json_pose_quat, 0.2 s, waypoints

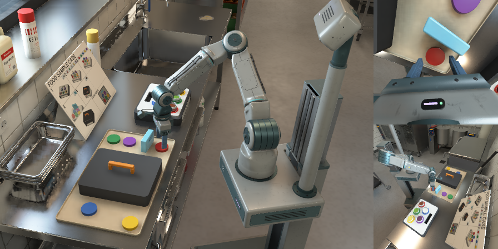R 390 -256 47, 1 -1 -100, 11 -99 1, 67. Base. Camera 653 1225 1217, -20 -79 -58, -98 21 4
{"arm": {"position": [0.390, -0.256, 0.047], "rotation": [0.003, 0.999, 0.053, 0.004], "gripper": 0.067}, "base": [0.000, 0.000, 0.000]}

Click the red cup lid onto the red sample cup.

{"arm": {"position": [0.388, -0.256, 0.031]}}
